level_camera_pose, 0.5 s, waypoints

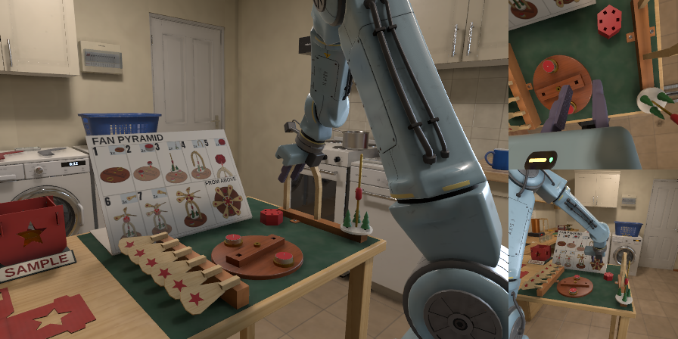R 101 174 820, -31 87 38, 77 -1 64, 32. Camera 1208, 0 19 98, 100 -1 0
R525543455469587538577499564032

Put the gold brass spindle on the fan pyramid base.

R567522460488585552598500522025
